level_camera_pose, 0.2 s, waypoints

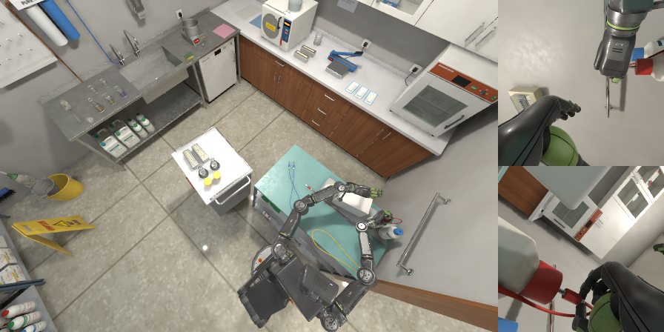R 967 1281 187, 96 -14 -23, 20 -18 96, 0, tips 16 36 106, 20 53 108, 7 45 63, -10 43 56, -22 42 51. L 836 1235 364, 88 34 32, -46 54 71, 96, tips 15 12 123, 21 -106 124, 4 -106 125, -13 -107 122, -28 -104 102. Base. Camera 1513, 0 91 40, 100 -1 0
R742820297596486477520482596000t500500500i500500500m500500500r500500500l500500500 L709809341588534532454554571096t500500500i500500500m500500500r500500500l500500500 B500500500

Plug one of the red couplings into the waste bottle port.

R742822297596486477520482596000t502510496i501491495l501499500
